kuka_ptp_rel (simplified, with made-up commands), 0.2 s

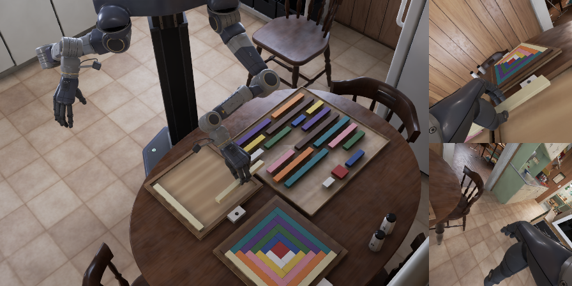R joints 100 75 -55 129 70 -102 43, 332 -401 263, 0 0 -100, 88 -48 0, 96, tips 15 -12 123, 21 106 124, 4 106 125, -13 107 122, -28 104 102. L joints 20 57 -79 77 4 -87 86, 623 134 71, 23 14 -96, -82 -50 -27, 18, tips 15 -30 124, 24 -64 125, 6 -64 125, -10 -43 56, -22 -41 51. Torso joints 514. Base. Camera 1575 -97 1434, -64 10 -76, 21 98 -5

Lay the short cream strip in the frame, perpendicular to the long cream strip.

R: PTP_REL {A1 -0.05, A2 0.13, A3 0.17, A4 -0.04, A5 0.17, A6 -0.09, A7 0.04}
L: PTP_REL {A1 -8.77, A2 2.25, A3 1.14, A4 -9.49, A5 -1.10, A6 1.62, A7 3.10}
L: GRIP(3.8)
